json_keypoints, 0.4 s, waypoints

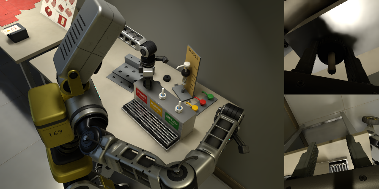R 449 -341 243, 0 0 -100, -96 -29 0, 50. L 401 167 167, 0 0 -100, -40 -92 0, 44. Base. Camera -2 -694 1062, 28 64 -72, 92 -40 0
{"right": {"points": [449.3, -340.5, 363.3, 482.4, -330.5, 243.3, 415.9, -351.0, 243.4]}, "left": {"points": [401.1, 168.0, 287.2, 388.3, 137.9, 167.3, 413.9, 197.0, 167.0]}, "base": [0.0, 0.0, 0.000]}

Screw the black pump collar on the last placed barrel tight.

{"right": {"points": [449.3, -339.8, 363.4, 482.4, -330.0, 243.4, 415.9, -350.4, 243.5]}, "left": {"points": [401.0, 170.0, 286.4, 385.8, 135.5, 166.5, 416.4, 203.5, 166.3]}, "base": [-0.1, 0.0, 0.000]}
